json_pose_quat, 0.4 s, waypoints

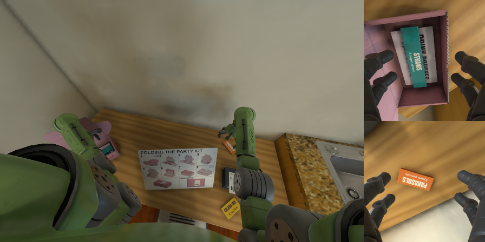R 516 -224 162, 0 0 -100, 57 82 0, 94, tips 19 -55 147, 18 55 147, -18 55 146, -18 -55 147. L 339 594 156, 0 1 -100, -77 -64 0, 85, tips 19 50 146, 18 -51 146, -18 -51 146, -18 51 146. Base. Camera 106 15 865, 59 9 -81, 16 -99 0
{"right": {"position": [0.516, -0.224, 0.162], "rotation": [0.000, -0.299, -0.954, 0.000], "gripper": 0.094, "thumb": [0.019, -0.055, 0.147], "index": [0.018, 0.055, 0.147], "middle": [-0.018, 0.055, 0.146], "ring": [-0.018, -0.055, 0.147]}, "left": {"position": [0.339, 0.594, 0.156], "rotation": [0.002, -0.904, 0.427, 0.003], "gripper": 0.085, "thumb": [0.019, 0.050, 0.146], "index": [0.018, -0.051, 0.146], "middle": [-0.018, -0.051, 0.146], "ring": [-0.018, 0.051, 0.146]}, "base": [0.000, 0.000, 0.000]}

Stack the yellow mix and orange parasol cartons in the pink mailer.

{"right": {"position": [0.516, -0.225, 0.162], "middle": [-0.018, 0.055, 0.147]}, "left": {"position": [0.389, 0.455, 0.146], "rotation": [0.000, -0.816, 0.578, 0.000], "thumb": [0.019, 0.051, 0.146]}}
